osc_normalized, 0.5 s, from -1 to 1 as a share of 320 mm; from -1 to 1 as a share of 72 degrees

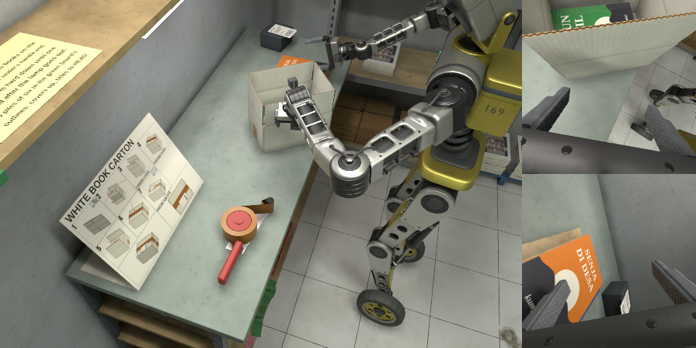R 589 -295 128, 94 14 -31, 30 5 95, 110. L 441 190 199, 18 -46 -87, -93 -37 0, 101. Base. Camera 76 1118 1082, 31 -59 -75, -89 -47 0

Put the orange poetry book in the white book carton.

[-0.001, 0.002, -0.035, -0.002, -0.009, -0.006, -1.00, 0.000, 0.000, 0.000, 0.000, 0.000, 0.000, -0.83, 0.000, 0.000, 0.000]
